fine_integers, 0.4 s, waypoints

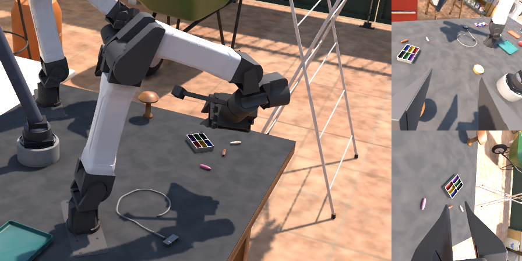R 366 -143 149, 5 77 -64, 22 61 76, 26. L 255 147 167, 3 -94 -34, -99 -8 13, 75. Camera -115 -1412 820, 30 83 -46, 95 -31 7
36622,-14296,14941,-3393,-27834,-13173,2568,25516,14695,16664,15645,-13198,9646,7500

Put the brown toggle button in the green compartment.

40395,-12050,12656,3278,-30291,-11439,2568,25518,14698,16664,15646,-13197,9647,7500
